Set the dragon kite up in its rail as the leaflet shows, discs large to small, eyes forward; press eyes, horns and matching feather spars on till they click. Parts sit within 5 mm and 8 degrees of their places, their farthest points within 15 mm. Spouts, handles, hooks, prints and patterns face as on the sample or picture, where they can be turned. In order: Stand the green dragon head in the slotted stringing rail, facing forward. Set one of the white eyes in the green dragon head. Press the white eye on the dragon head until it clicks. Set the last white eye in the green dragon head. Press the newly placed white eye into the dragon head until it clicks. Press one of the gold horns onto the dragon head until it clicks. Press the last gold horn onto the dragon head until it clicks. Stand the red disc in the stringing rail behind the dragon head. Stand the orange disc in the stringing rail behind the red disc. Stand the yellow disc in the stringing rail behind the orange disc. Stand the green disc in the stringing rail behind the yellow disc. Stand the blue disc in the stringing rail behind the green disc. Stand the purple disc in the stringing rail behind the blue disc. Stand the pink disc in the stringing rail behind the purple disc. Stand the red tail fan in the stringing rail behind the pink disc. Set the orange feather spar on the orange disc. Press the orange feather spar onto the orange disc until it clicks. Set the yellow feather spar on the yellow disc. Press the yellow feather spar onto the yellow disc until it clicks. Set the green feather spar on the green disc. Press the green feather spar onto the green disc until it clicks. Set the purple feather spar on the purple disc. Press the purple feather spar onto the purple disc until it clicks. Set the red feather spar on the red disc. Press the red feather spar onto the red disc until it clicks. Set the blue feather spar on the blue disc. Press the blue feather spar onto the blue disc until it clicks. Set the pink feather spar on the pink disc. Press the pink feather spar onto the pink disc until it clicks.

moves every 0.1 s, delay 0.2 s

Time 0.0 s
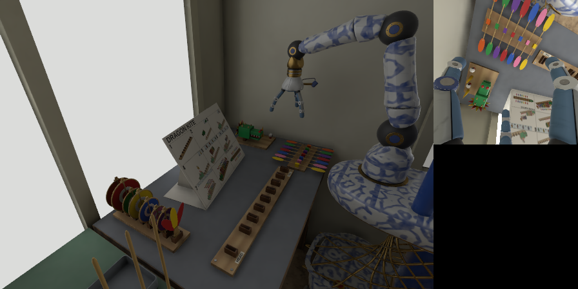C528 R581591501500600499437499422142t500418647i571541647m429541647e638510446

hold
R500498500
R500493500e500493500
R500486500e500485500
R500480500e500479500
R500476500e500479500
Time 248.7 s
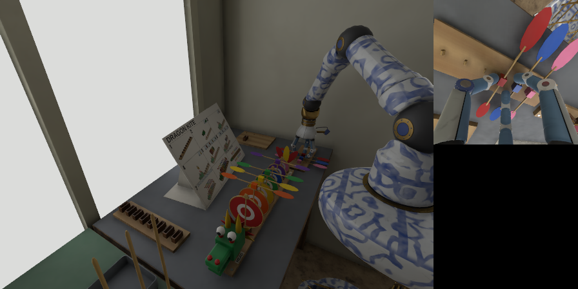C528 R599644489496600494443493418030t500478647i520512647m480512647e605519440

Rt500500499i496497500m505497500
Ri496498500m505497500
Ri496498500m505497500
Ri496498500m505497500
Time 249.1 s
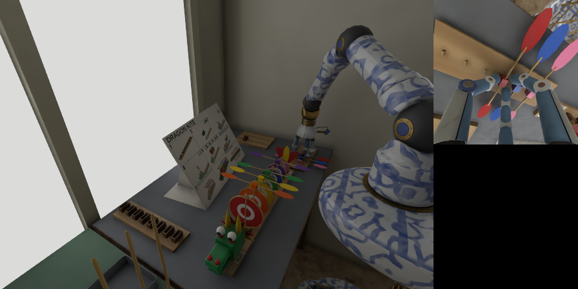C528 R599644489496600494443493418020t500480647i516509647m486508647e605519440

Ri496498500m505497500
Ri495497500m500500499
Ri495497500
Ri495497500m499500499
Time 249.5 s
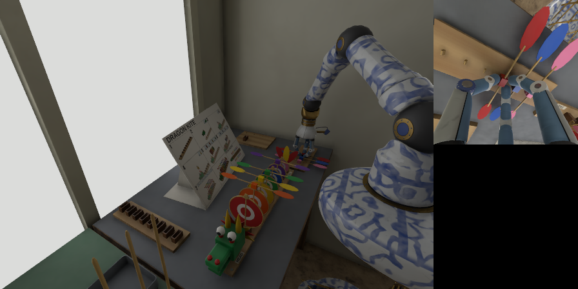C528 R599644489496600494443493418014t500479647i512507647m490506648e605519440

Rt500504499i497498498m505497498
Rt500507497i495496495m509494496
Rt500511496i492494493m512492494
Rt500511495m509494495
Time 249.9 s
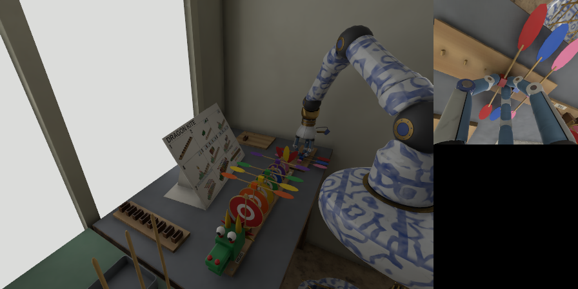C528 R599644489496600494443493418011t500479647i507505647m490506646e605519440

Rm507494496
Rt500510496i493494496
hold
hold
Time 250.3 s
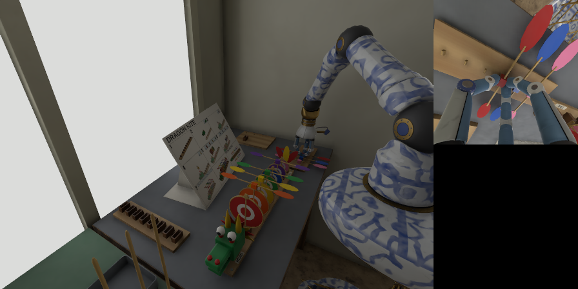C528 R599644489496600494443493418007t500480647i506504645m494504645e605519440

hold
R499493500
R499487500i494493496m506493496
R500484500
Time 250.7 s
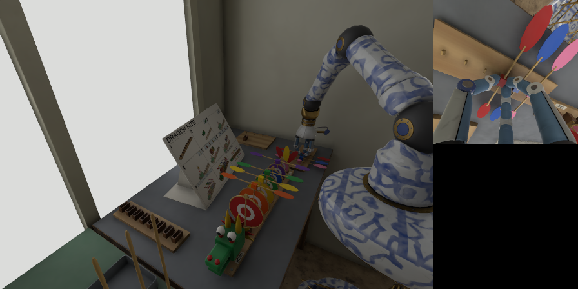C528 R599644489496600494443493418007t500480647i506504646m494504646e605519440

R500484499
R499481498
R498480497
R496479495i495493495
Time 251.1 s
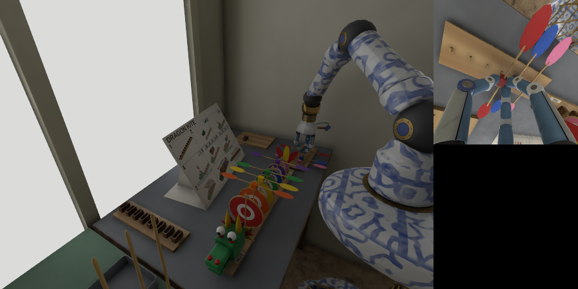C528 R599638489496600494443493418007t500480647i507504646m494504646e605514438

R495478494
R493477491
R491476488
R487475483t500511495i495493496m504493496
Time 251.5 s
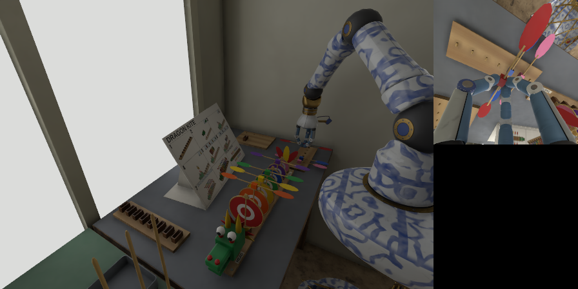C528 R598629487496600495443493418007t500480647i507503645m494504646e605507434

R484475478
R479475471
R475475464
R472478460499499500500e487475468
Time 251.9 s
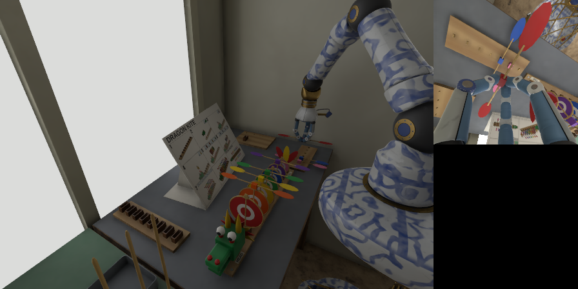C528 R592619480496600495443494418007t500480647i507503645m494504645e603498426

R470481457
R469485456
R470487456i496493497m503493497
R469489455
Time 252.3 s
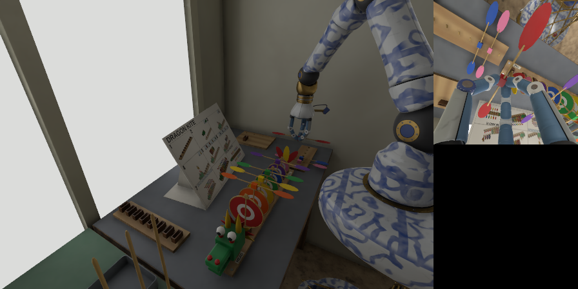C528 R581609463497600495444494417007t500480647i507503645m494504645e598487412

R469490455499499501500
R469492455
R469493455
R468494456
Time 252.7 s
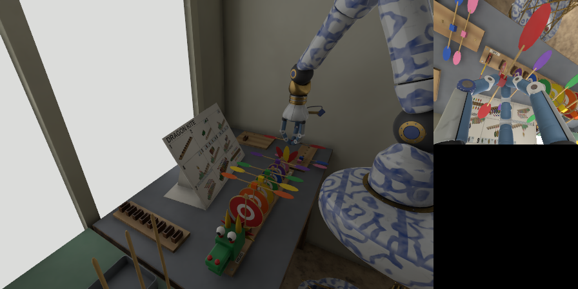C528 R568604444496600495444494417007t500480647i507503646m494504645e595480399

R468494455m502492497
R468495455500499500500
R467496454
R467496456
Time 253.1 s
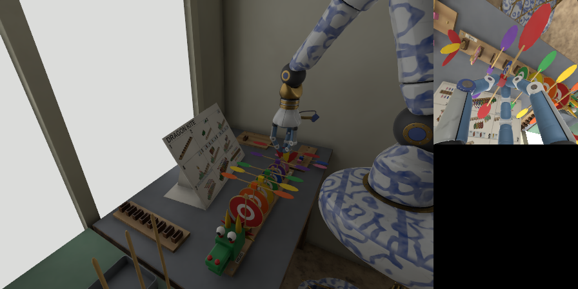C528 R554601425497600495445494417007t500480647i507503646m494503646e593477389

R467497456
R467498456499499501500
R466498455
R466499457
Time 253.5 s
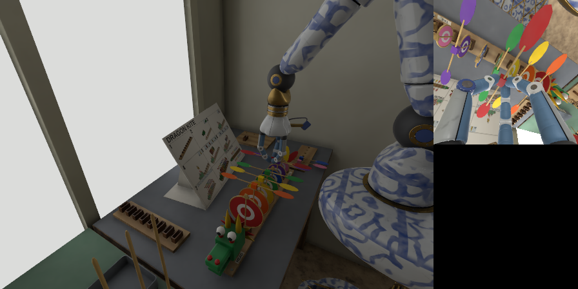C528 R540600406497600495445494417007t500479647i507503646m494503646e590476382

R465501458
R467504463
R472506470
R482507481
